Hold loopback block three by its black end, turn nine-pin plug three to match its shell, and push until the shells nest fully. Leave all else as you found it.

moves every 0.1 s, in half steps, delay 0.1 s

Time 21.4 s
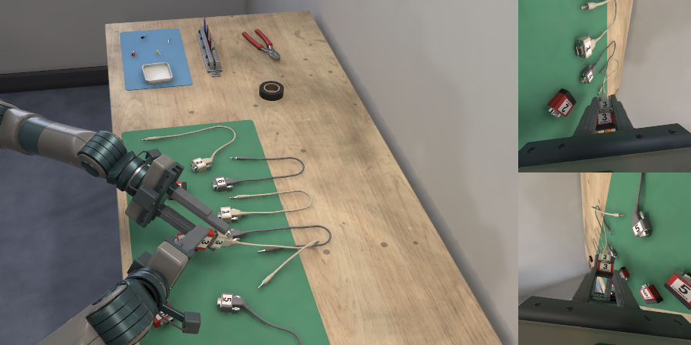C541 R480707440531536588454587481039e387717352 L491713446583535457546414520031e365708520

hold
hold
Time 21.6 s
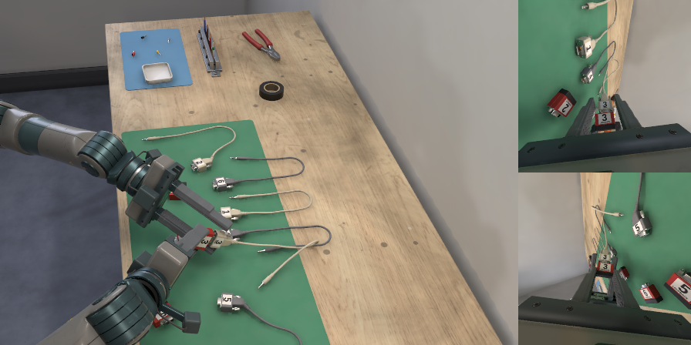C541 R480707440531536588454587481039e387717352 L491713445583535457546414520047e365708520

L496496502
L490494507
L481490513500498500500
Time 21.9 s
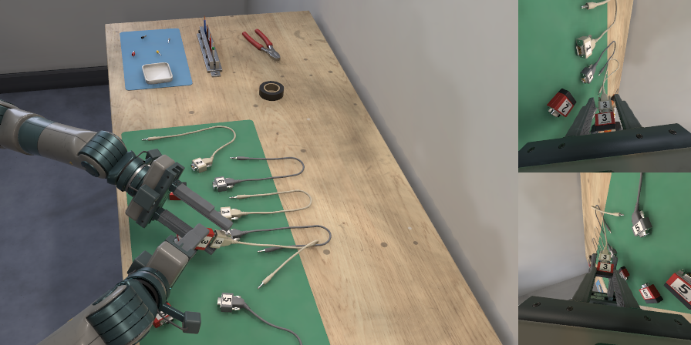C541 R480707440531536588454587481039e387717352 L491713446583535457546414520047e365708520

L463484521
L450476526502500502500
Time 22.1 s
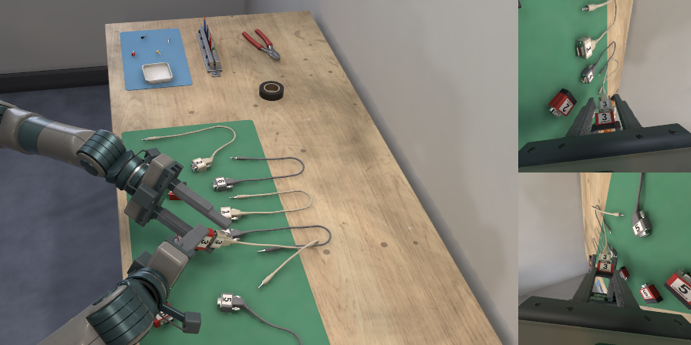C541 R480707440531536588454587481039e387717352 L490712447583535457546414520047e363709522

R496498500494498496500 L442472528504500506500
R496502502487496491500 L440470529509500513500e495478546
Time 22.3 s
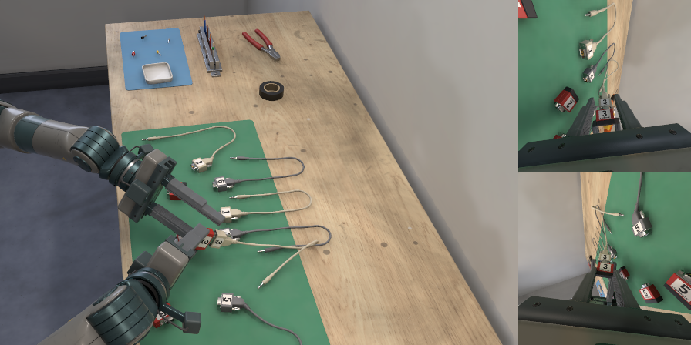C541 R480707440531536588454587481039e387717352 L485711449583536458547414520047e361710525

R496504502479494484500 L444472526512500523500
R496508500472492478500 L448472526516502529500
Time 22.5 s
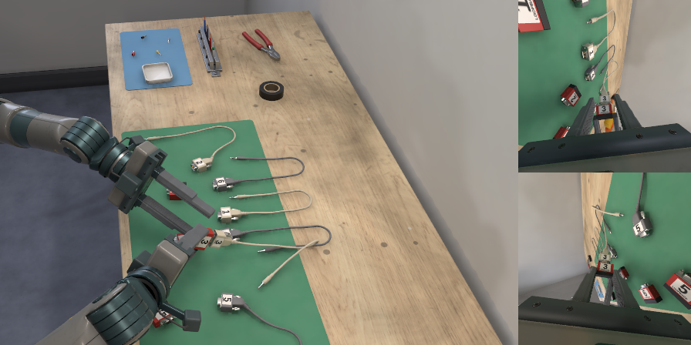C541 R480708440531539587456587477039e388716352 L480708451582540459550415518047e361707529

R496510500466490474500 L452474526519502533500
R494510500464488473500 L454476524519502533500
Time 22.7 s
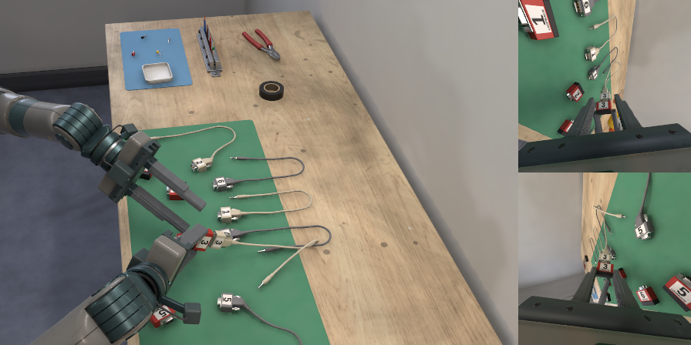C541 R480709440531543584463587469039e389714350 L476706453578548460557419514047e363702532

R494510500462488473500 L459480521514500529500
R496510500462488473500 L469484516512500521500
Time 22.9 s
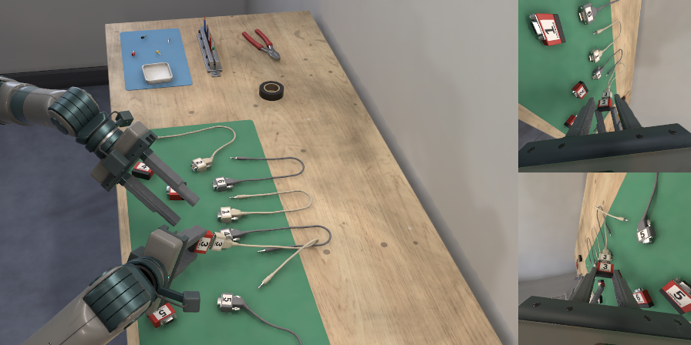C541 R480710440532550581471586459039e390712349 L473705455573557463564424510047e366697533

R496510500460488471500 L481490509507500514500
R498510500462486471500
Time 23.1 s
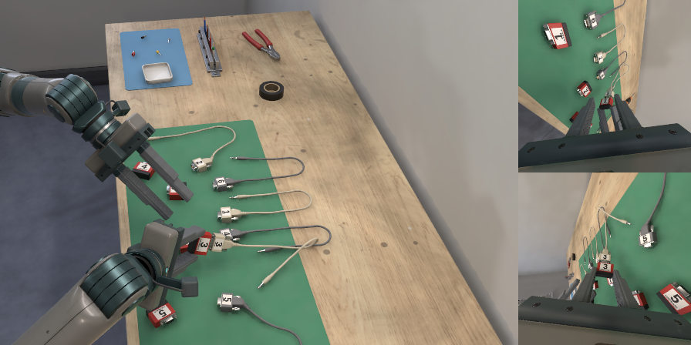C541 R480711440534556576479583448039e392710349 L471703456570562465569428508047e367695534

R498508500462486471500
R498508498462488473500
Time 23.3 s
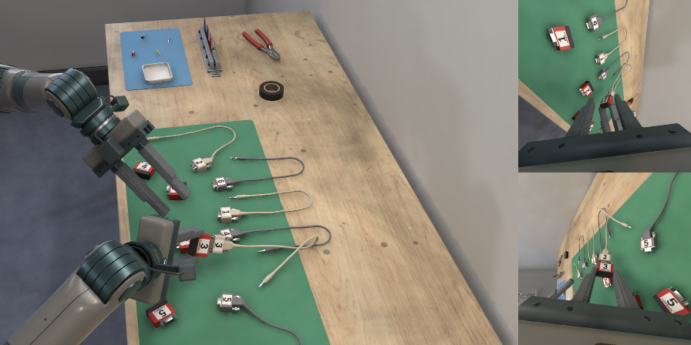C541 R480712440536561571489578439039e393708348 L470703456569564465570429507047e367694534

R498508498462488473500
R496508498462488473500
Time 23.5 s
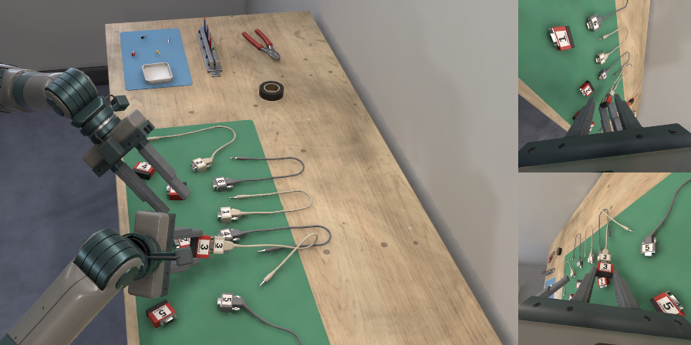C541 R480713440539565565497572430039e395706348 L470703456568564465570429507047e367694534

R498508498462488471500
R498506500462488471500
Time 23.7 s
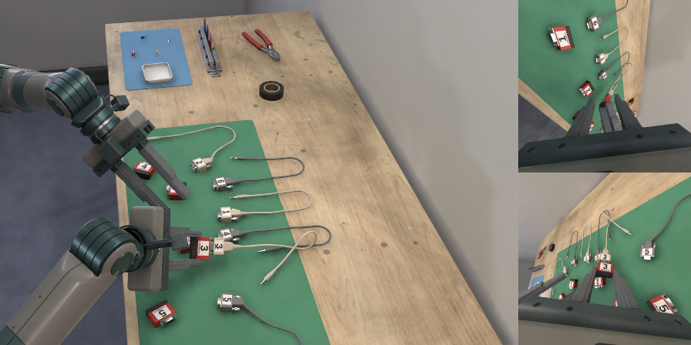C541 R480714440542569559505563423039e396704348 L470703456568564465570429507047e367694534

R498506500462488473500
R498504500462488473500
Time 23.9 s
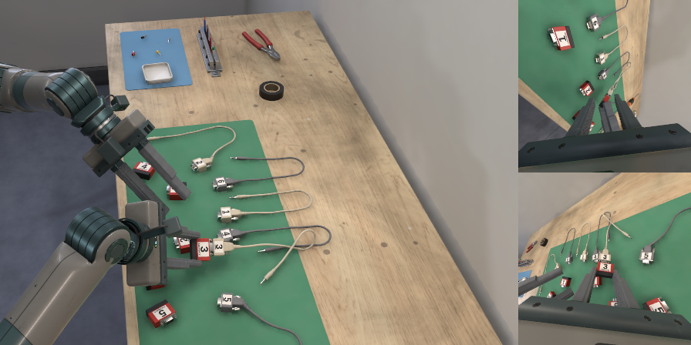C541 R480715440546571553513554417039e397703348 L470703456568564465570429507047e368694534

R498506498462488473500
R498506498462488471500
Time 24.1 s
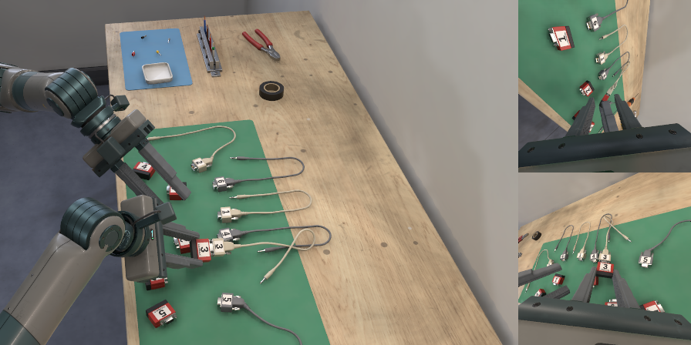C541 R480715440550573547520543412039e398701348 L470703456568564465570429507047e368694534

R498504498462488471500
R498504500462488473500
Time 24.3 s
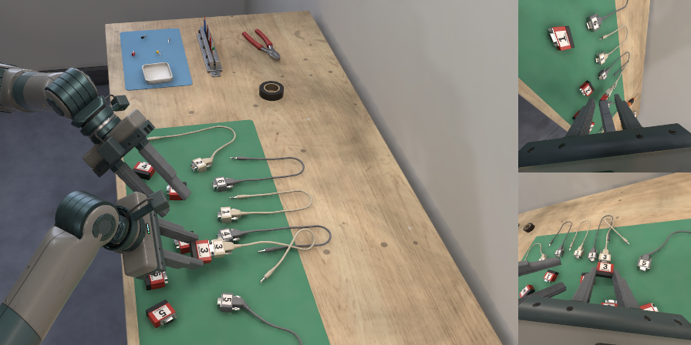C541 R480716439555573540526531409039e399700348 L470703456568564465570429507047e368694534

R498504500464488473500
R500506500466488474500
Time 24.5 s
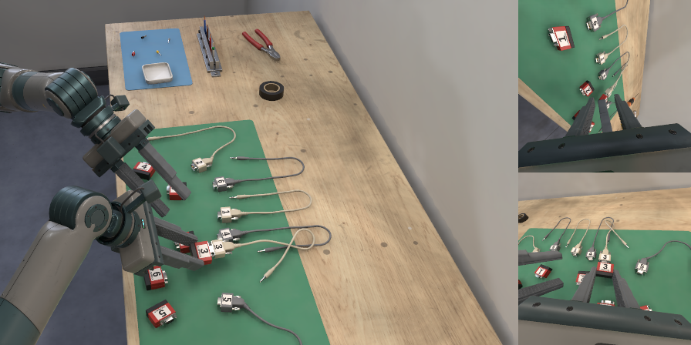C541 R480717439559573534531519407039e399699349 L470703456568564465570429507047e368694534

R500512500474490480500
R498520500483494487500
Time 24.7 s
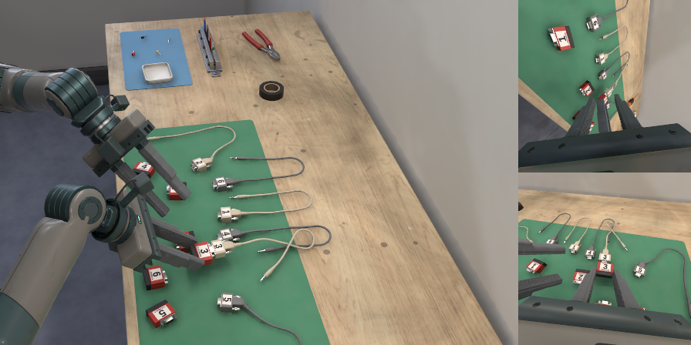C541 R480717439564571529535507407039e400699349 L470703456568564465570429507047e368694534

R498530500491496493500
R498534500
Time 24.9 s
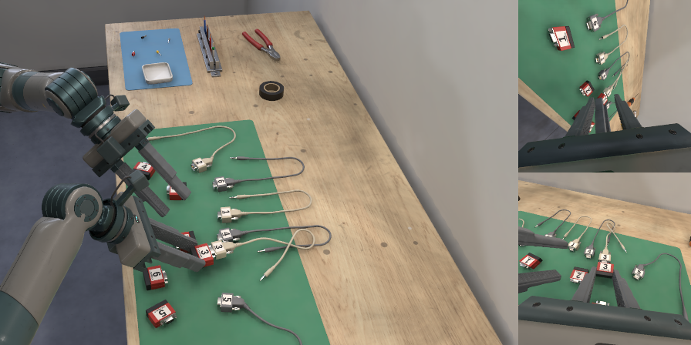C541 R480719439566570527537502407039e399700349 L470703456568564465570429507047e368694534

R498528500498500498500
R498520500
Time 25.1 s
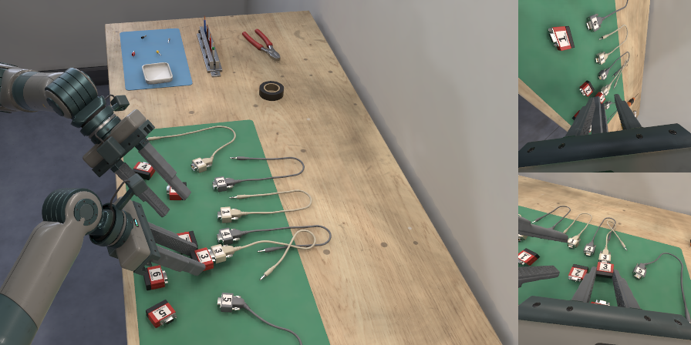C541 R480722439566570527538500407039e398701349 L470703456568564465570429507047e368694534

hold
hold
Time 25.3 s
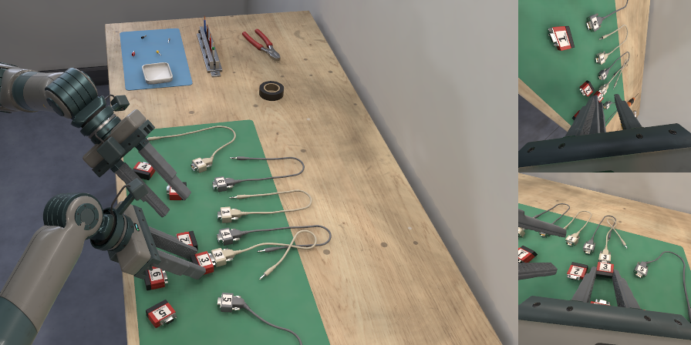C541 R480724439566570527537500407039e398702349 L470703456568564465570429507047e368694534

hold
hold
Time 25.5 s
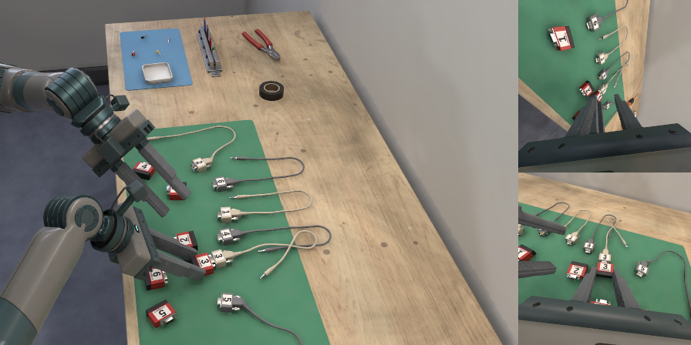C541 R480724439566570527537500407039e398702349 L470703456568564465570429507047e367694534

hold
hold
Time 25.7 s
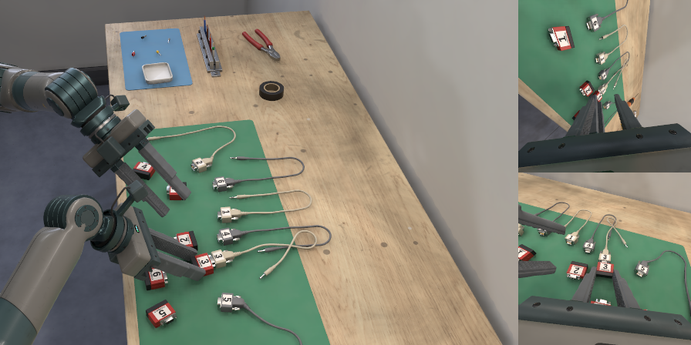C541 R480725439566570527537500407039e398702349 L470703456568564465570429507047e367694534

R498498498
L500498498
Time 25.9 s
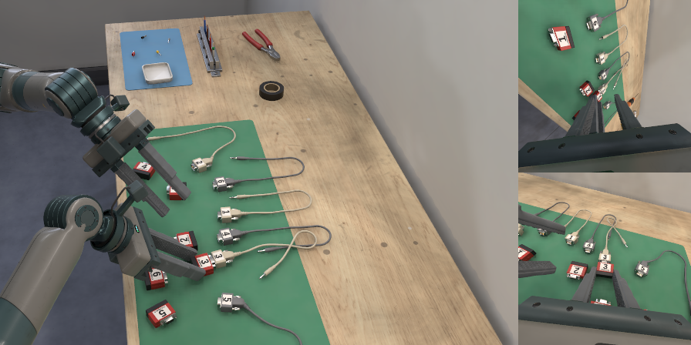C541 R480725439566570527537500407039e398702349 L470703456568564465570429507047e367694534

hold
hold
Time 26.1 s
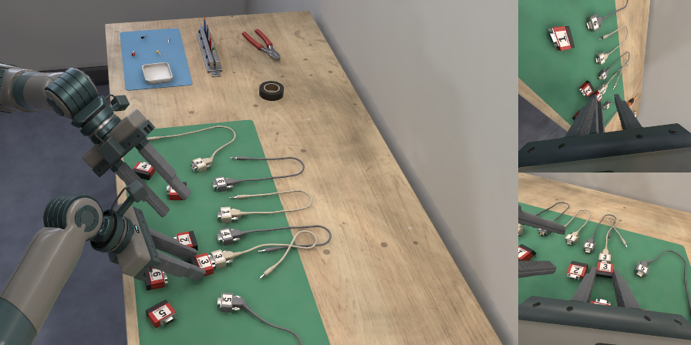C541 R480725439566570527537500407039e398702349 L470703456568564465570429507047e368694533

hold
R498498500500500500511
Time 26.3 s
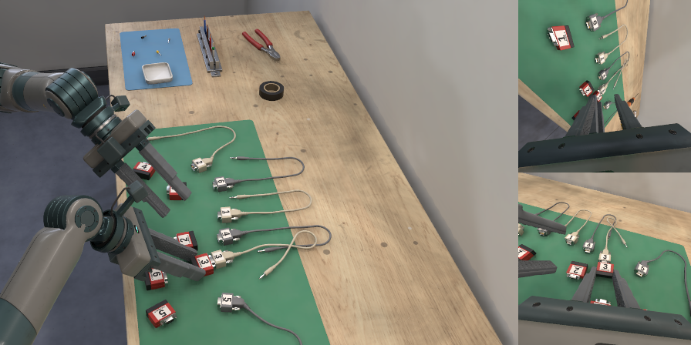C541 R480725439566570527537500407039e398702349 L470703456568564465570429507047e368694533

hold
hold
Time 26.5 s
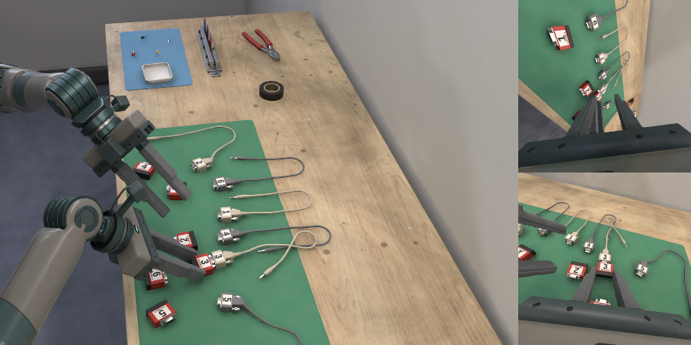C541 R480725439566570527537500407050e398702349 L470703456568564465570429507047e368694533

R498498500
hold
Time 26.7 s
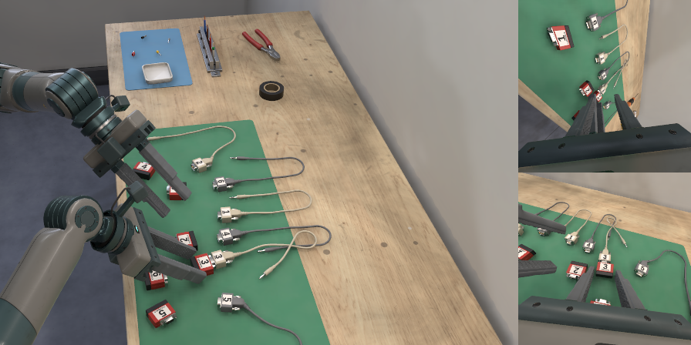C541 R480725439566570527537500407050e398702349 L470703456568564465570429507047e368694533

R496494500
R492486499
R486468495
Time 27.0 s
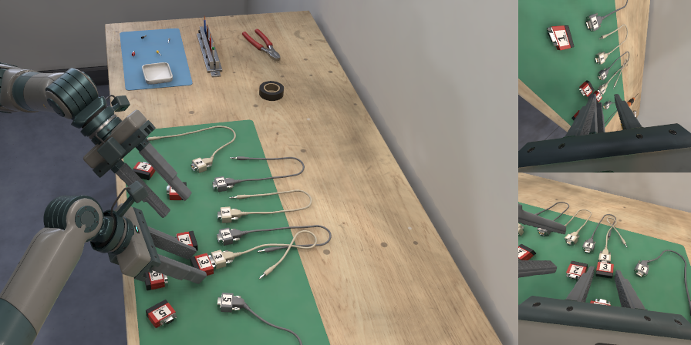C541 R480724439566570527537500407050e398702349 L470703456568564465570429507047e368694533

R479448492
R471426488
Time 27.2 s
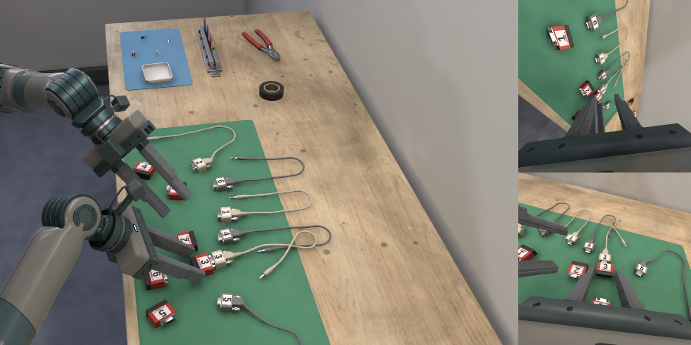C541 R479722439566570527537500407050e398701348 L470703456568564465570429507047e368694533

R465410487
R465410487
